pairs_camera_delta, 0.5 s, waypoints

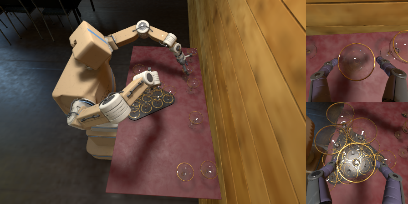R -17 -105 1000, -7 2 100, 99 -10 7, 85, tips 0 -53 146, 0 49 147. L 280 -268 1259, 53 49 69, -5 83 -55, 96, tips 0 57 146, 0 -55 147. Base. Camera 1009, 0 -55 -84

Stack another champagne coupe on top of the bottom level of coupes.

R: position x=+0 y=+6 z=+9 grip=-15 thumb thumb_x=+0 thumb_y=+15 thumb_z=+0 index index_x=+0 index_y=-21 index_z=-2 | L: position x=+0 y=+4 z=+5 rotation rx=+0.0 ry=+0.1 rz=+0.0 grip=-12 thumb thumb_x=+0 thumb_y=-5 thumb_z=+0 index index_x=+0 index_y=+11 index_z=+0 | base forward=+0 left=+0 turn_left=+0.0
